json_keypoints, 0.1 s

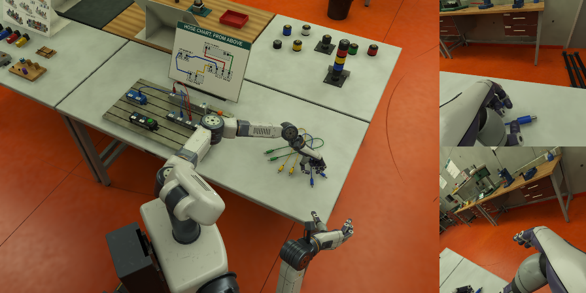R 520 -82 235, 58 72 -38, 76 -65 -5, 96, tips 15 -12 123, 21 106 124, 4 106 125, -13 107 122, -28 104 102. L 665 195 34, -20 -47 -86, -92 40 -1, 12, tips 17 -28 107, 17 -66 108, 7 -43 74, -10 -40 66, -22 -39 60. Base. Camera -35 -487 1400, 24 57 -78, 90 -42 -4
{"right": {"points": [449.7, -167.6, 281.0, 475.8, -44.2, 238.3, 563.8, -119.5, 231.9], "thumb": [14.9, -12.0, 123.1], "index": [21.1, 105.6, 124.2], "middle": [3.9, 106.3, 125.3], "ring": [-12.5, 106.7, 121.6], "little": [-28.1, 104.4, 102.2]}, "left": {"points": [689.5, 251.6, 137.3, 650.8, 201.0, 34.3, 680.1, 188.3, 34.5], "thumb": [16.9, -27.8, 106.5], "index": [17.5, -66.3, 107.7], "middle": [6.6, -43.2, 74.1], "ring": [-9.7, -40.0, 66.0], "little": [-21.5, -39.3, 59.7]}, "base": [0.0, 0.0, 0.000]}

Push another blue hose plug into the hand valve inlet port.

{"right": {"points": [449.7, -167.7, 280.8, 475.9, -44.2, 238.0, 563.8, -119.5, 231.6]}, "left": {"points": [688.8, 250.1, 135.3, 650.0, 199.6, 32.3, 679.4, 186.9, 32.5], "thumb": [16.9, -27.7, 106.5], "index": [17.5, -66.2, 107.7], "middle": [6.6, -43.2, 74.2], "ring": [-9.8, -40.2, 65.2], "little": [-21.3, -39.3, 59.8]}, "base": [0.0, 0.1, 0.000]}
